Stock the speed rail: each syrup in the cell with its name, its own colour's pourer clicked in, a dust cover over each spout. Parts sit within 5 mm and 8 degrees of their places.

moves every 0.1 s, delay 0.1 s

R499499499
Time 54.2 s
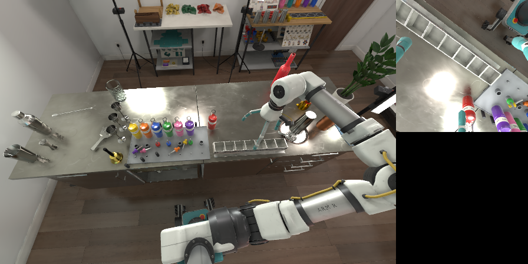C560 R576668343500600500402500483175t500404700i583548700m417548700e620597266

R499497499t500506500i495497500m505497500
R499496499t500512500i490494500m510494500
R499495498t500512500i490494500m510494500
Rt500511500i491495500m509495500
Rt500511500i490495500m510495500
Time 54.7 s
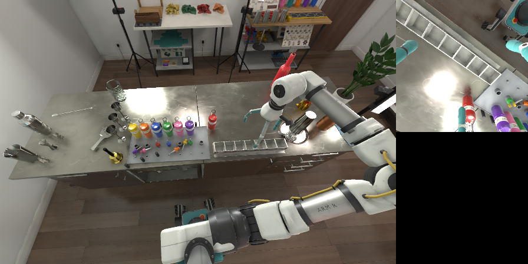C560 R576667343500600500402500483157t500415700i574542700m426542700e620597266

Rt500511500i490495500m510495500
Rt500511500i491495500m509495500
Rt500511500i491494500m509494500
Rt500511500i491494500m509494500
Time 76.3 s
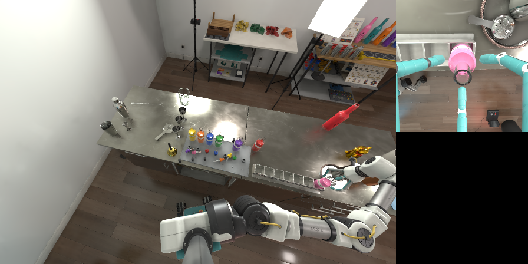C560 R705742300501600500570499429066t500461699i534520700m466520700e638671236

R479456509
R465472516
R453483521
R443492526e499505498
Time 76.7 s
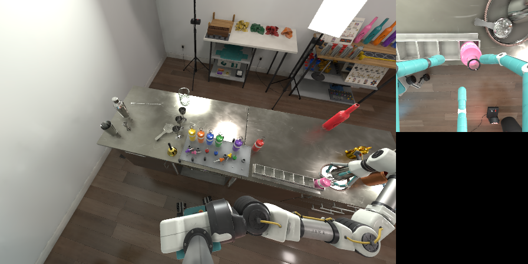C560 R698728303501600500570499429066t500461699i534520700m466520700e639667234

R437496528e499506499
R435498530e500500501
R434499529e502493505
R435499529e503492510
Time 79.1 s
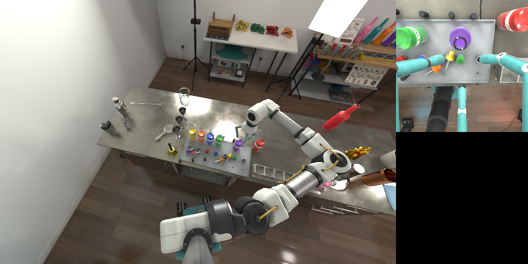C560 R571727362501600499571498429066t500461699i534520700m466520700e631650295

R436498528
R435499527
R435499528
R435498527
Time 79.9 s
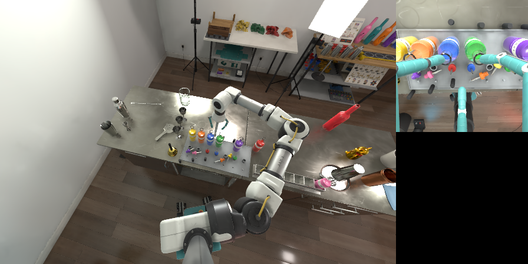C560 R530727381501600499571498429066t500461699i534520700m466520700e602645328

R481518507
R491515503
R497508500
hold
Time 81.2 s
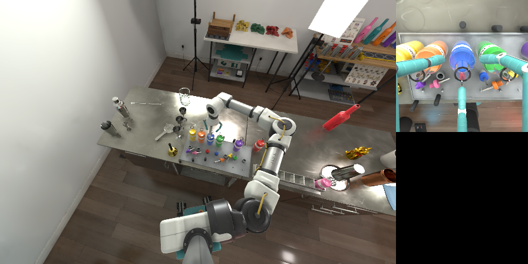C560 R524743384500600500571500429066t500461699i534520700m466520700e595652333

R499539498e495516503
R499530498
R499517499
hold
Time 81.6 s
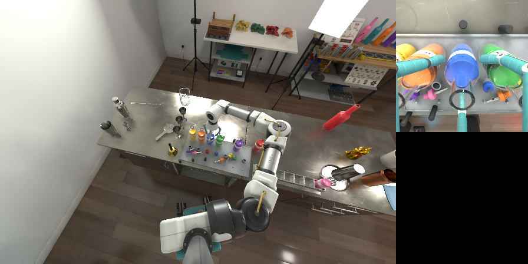C560 R524757383500600500571500429066t500461699i534520700m466520700e593658334

hold
R499500498
hold
hold
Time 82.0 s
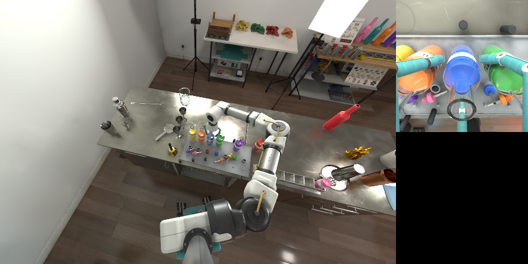C560 R524760384500600500571500429066t500461699i534520700m466520700e593658334

Rt500504500i496497500m504497500
hold
Rt500504500i496497500m505497500
Rt500504500i495498500m505498500
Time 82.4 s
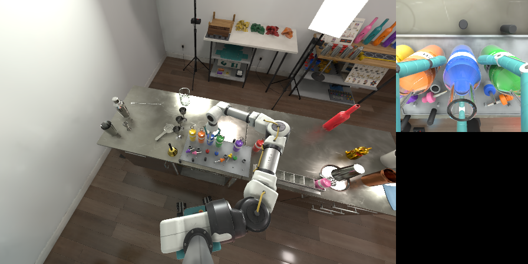C560 R524760383500600500571500429058t500464699i531518700m469517700e593659334

Rt500504500i495498500m505498500
Rt500504500i495498500m505497500
Rt500501500i498499499m502499499
Rt500505499i492495498m508495498
Rt500510498i486492496m514492496
Rt500513497i483490495m517490495
R499492499t500512497
R499480499i484491496
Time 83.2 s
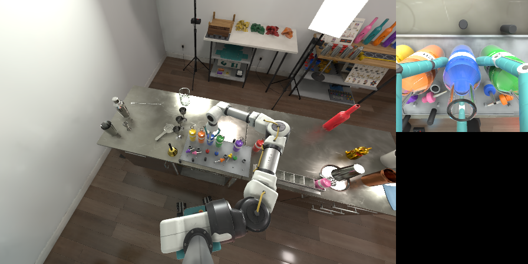C560 R524760383500600500571500429050t500468699i528516699m473515699e593659334

R499462499
R499444498
R499432498
R498427498
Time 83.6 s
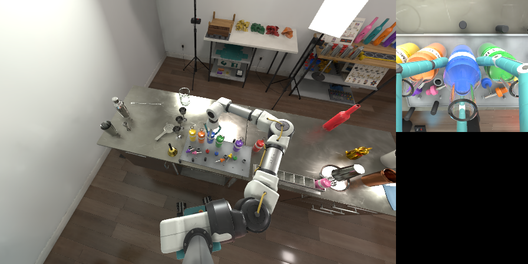C560 R524748383500600500571501429050t500469699i528516699m473516699e595655333

R498426498
R498426499e502469495
R500427498
R501427497
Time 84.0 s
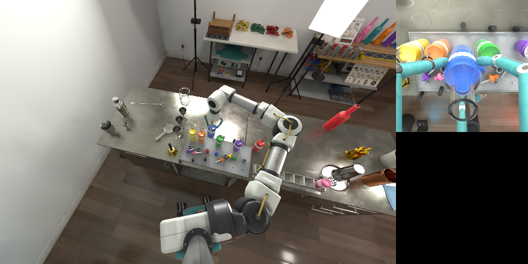C560 R524724383499600501571501429050t500469699i528516699m473516699e596645331

R506432494
R514440491i483491496m517491496
R526453485
R538468479
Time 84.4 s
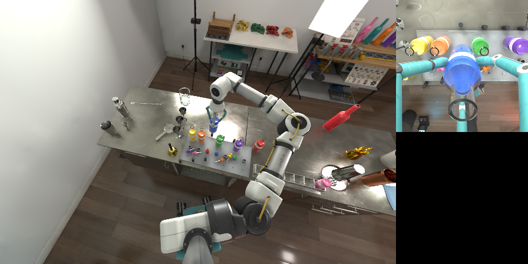C560 R527703382499600501571501429050t500469699i528516700m473516700e598636329

R548484474
R555497471
R559507470e547513458
R560511469
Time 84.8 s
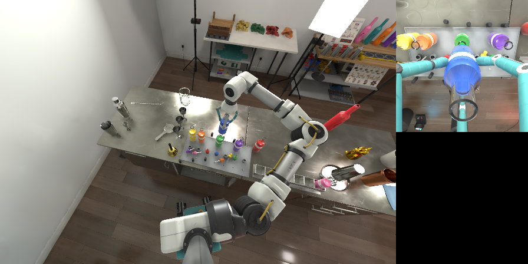C560 R544698374499600501571501429050t500469699i528516700m473516700e610636319

R559512469
R559513468
R559513468
R559513468
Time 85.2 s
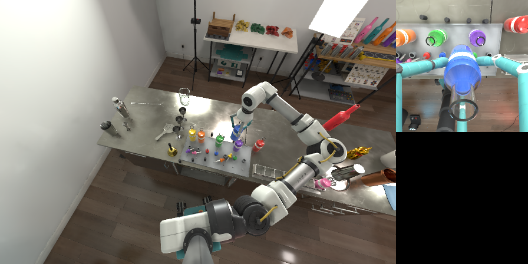C560 R564703364499600501571501429050t500469699i528516700m473516700e625642304

R560512468
R559512468
R560512468
R559513468m518491495
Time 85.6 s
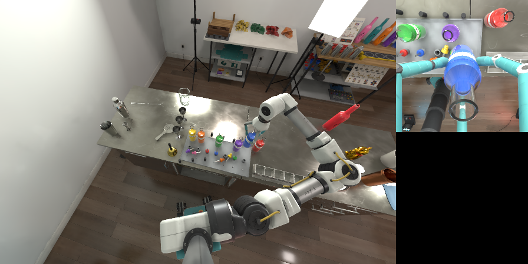C560 R584709354499600501571501429050t500469699i528516700m473516700e635650285

R559512469
R559512468e510524445
R560512468e507525447
R560513468
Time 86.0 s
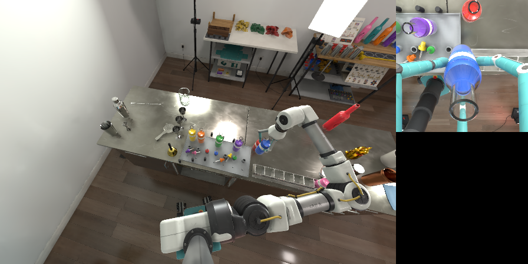C560 R604714344499600500571501429050t500469699i528516700m473516700e640657267

R559513469t500510498i482492495
R559513469
R559512469
R560512469
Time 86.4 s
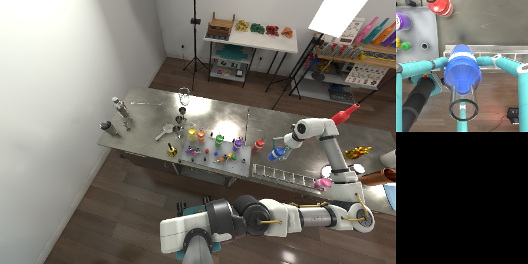C560 R625719335499600500571501429050t500469699i528516700m473516700e641665250

R560512468
R560512468
R559512468
R560512469
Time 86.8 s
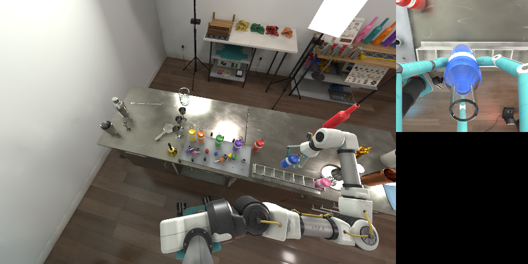C560 R645725325499600500571501429050t500469699i528516700m473516700e639667238

R560512469e496503482
R559512469e497503487
R559512469e498503492
R559512469e499501496
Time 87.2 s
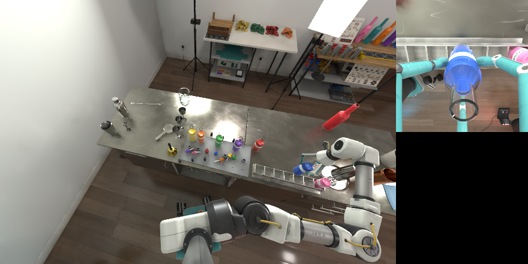C560 R666730315499600500571501429050t500469699i528516700m473516700e638668230

R555513471e500499500
R548514475e501499504
R537517480e501502506
R523521487e501505507
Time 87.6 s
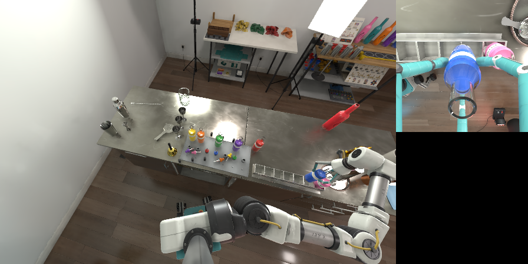C560 R684735306499600500571501429050t500469699i527517700m473516700e637668228

R511519493
R503511497
hold
R498498500500500499500
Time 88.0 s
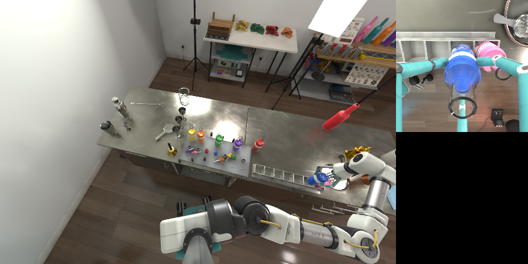C560 R689742303499600500571501429050t500469699i527517700m473516700e637670229

hold
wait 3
R497496500
R497495501
hold
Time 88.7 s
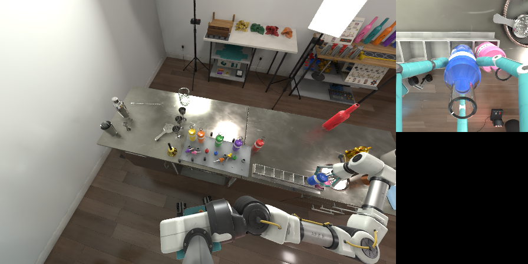C560 R689742303500600500571500429050t500469699i527517700m473516700e637670228

R497496501
hold
hold
hold
R497503500
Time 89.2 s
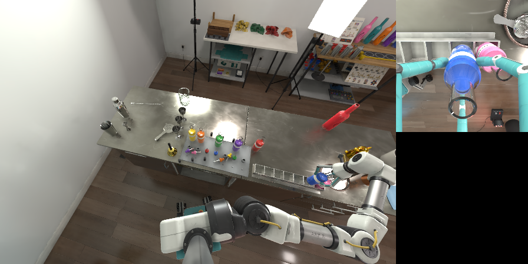C560 R689742303500600500571500429050t500469699i527517700m473516700e637670229

R497510500
R497516500
R498520500
R498525500e500510508
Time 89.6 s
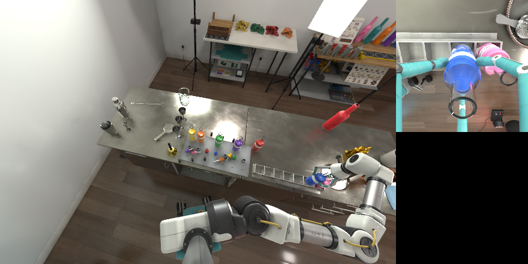C560 R689746304500600500571500429050t500469699i527517700m473516700e637670229

R498530500e500511509
R498528500e500512510
R498522499
R498512500
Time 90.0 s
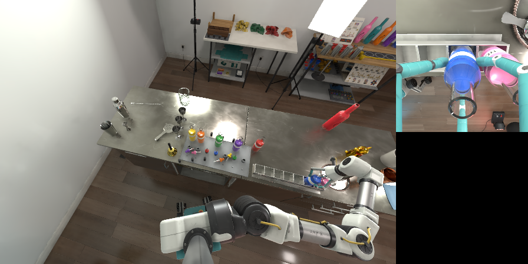C560 R689757304500600500571500429050t500469699i527517700m473516700e636673230

R498504499
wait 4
Rt500505499i491496498m509495498
R498496499t500501500i500500501m500500501
R498495499t500499500i501500500m499500500
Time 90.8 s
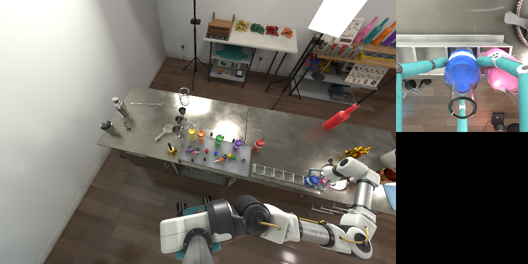C560 R689760304500600500571500429051t500469699i528516700m473516700e636675230

R498493499t500498500i501501500m499501500
R498488499t500498500i501501499m499501499
R498480500t500497500i502502500m498502500
R498466500t500494500i505503499m494503499
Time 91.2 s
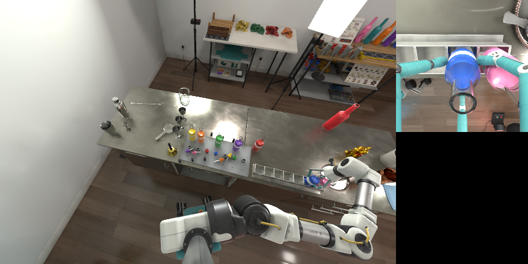C560 R689758304500600500571500429055t500466699i530517700m471517700e637674230

R498452500m495502500e503489504
R497441500e503488504
R495437501i501500500e504487507
R488445504
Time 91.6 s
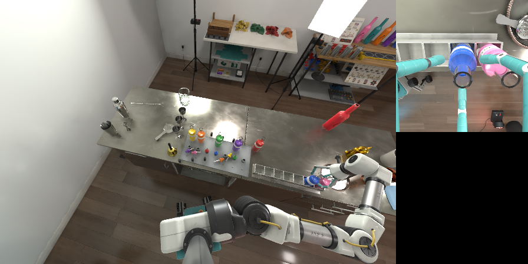C560 R689744304500600501571500429066t500461699i535520699m466520700e637670229

R478456510
R464472516
R452484522499501500500e501500505
R443493526e501504507
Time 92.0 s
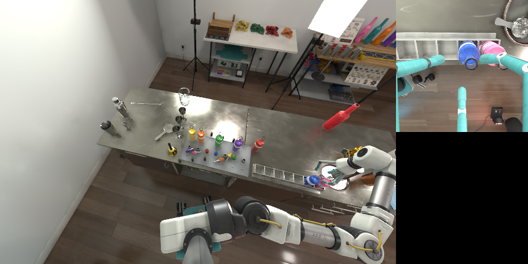C560 R683728306500600501571500429067t500461699i535520699m466520700e638667229

R438497528e502503510
R435498530500501501500e503501514
R434499530e504499517
R434499530500501501500e504500520
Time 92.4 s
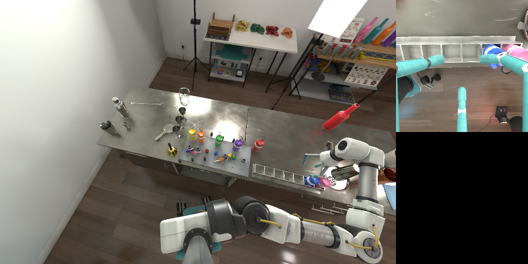C560 R664727315501600500570499428067t500461699i535520699m466520700e638667230

R435499529500501501500e504499522
R435498529e504497527
R434498529500501501500e505493529
R434499529500501501500e505491533
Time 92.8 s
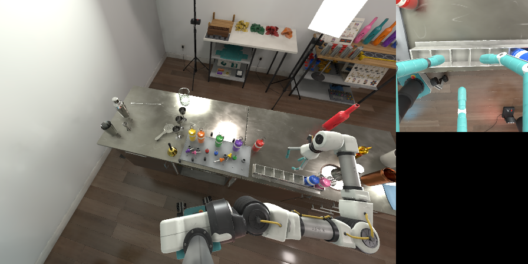C560 R643727326501600500569499428067t500461699i535520699m466520700e640667237

R435499529e504490537
R435499529500501501500e502491542
R435498529
R434499529500502500500
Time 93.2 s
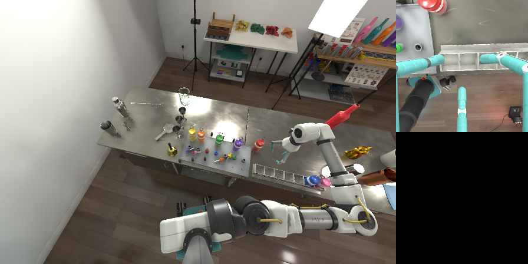C560 R621727335501600500568499427067t500461699i535520699m466520700e641664250

R434499528
R435499529
R435499528501501501500
R435499528
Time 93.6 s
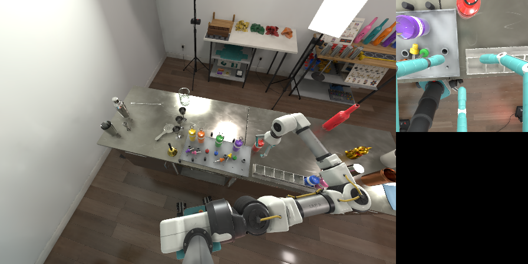C560 R600727345501600499567499426067t500461699i535520699m466520700e640658268

R435499527501501501500
R435498527500501501500
R435498528
R435498528e470484556
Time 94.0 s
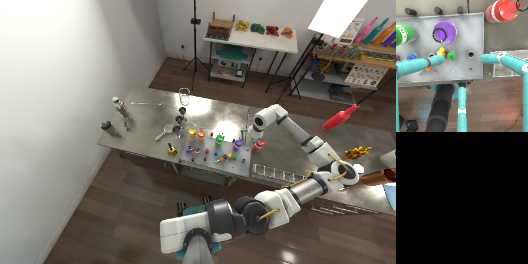C560 R578727355501600500566499425067t500461699i535520699m466520700e634653287

R435498528501501500500e466484555
R435498528501501500500
R435498528
R435499528501501501500
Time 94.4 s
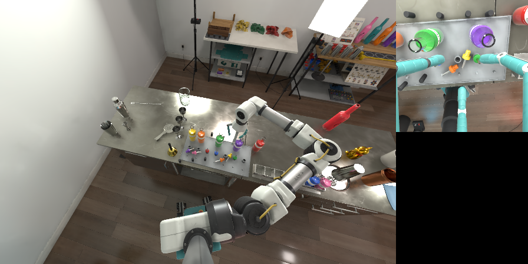C560 R557726365501600499565499424067t500461699i535520699m466520700e623647307

R435499528
R435499528501502501500
R435499528
R435499528e446496537
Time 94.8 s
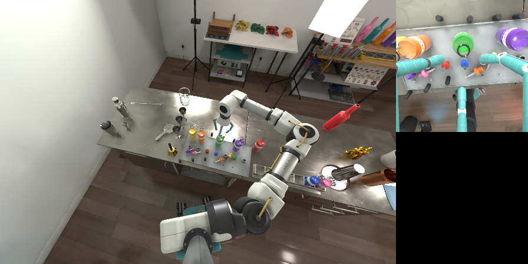C560 R536727375500600499564500424067t500461699i535520699m466520700e607645324

R437499526500501500500
R444502523
R453506519
R468513513
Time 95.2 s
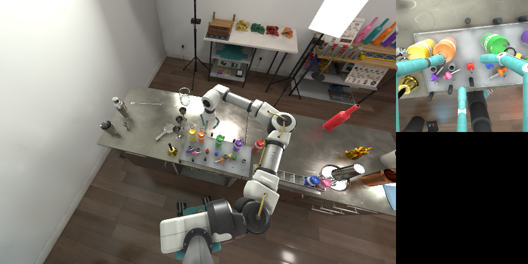C560 R515727384500600499563499423067t500461699i535520699m466520700e588644336

R481518507
R491515502
R497508500
hold
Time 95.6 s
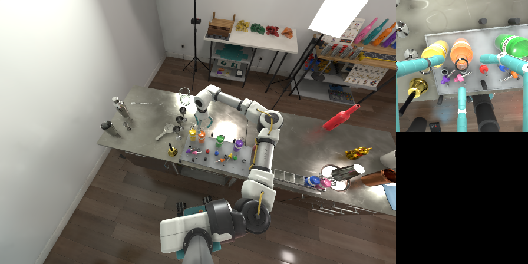C560 R507732388500600499563499422067t500461699i535520699m466520700e580647340

hold
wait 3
R499499498
R500499497
hold
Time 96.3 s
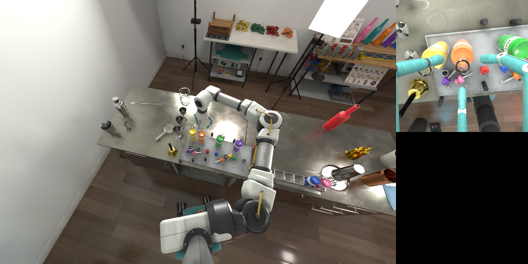C560 R507733388500600499563500422067t500461699i535520699m466520700e580647340

hold
hold
hold
R499511499
R499523499501501500500
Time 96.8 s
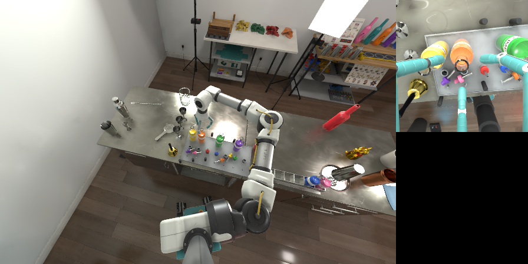C560 R507733388500600499563500422067t500461699i535520699m466520700e581647340

R500537499
R499542499
R499546499
R499544499
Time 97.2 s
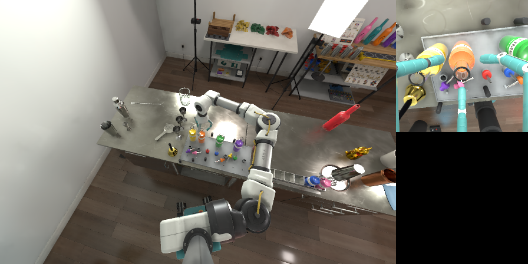C560 R507744388500600500563500422067t500461699i535520699m466520700e580652340

R499538498
R499530498
R499518498
hold
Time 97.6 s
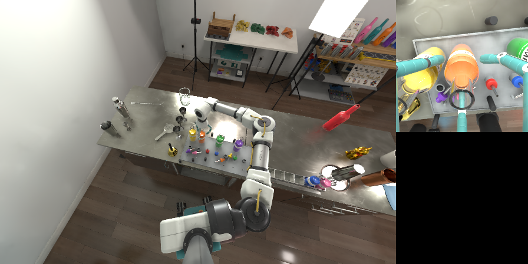C560 R507757388500600500562500422067t500461699i535520699m466520700e578659341

hold
hold
hold
Rt500504500i496498500m505497499
hold
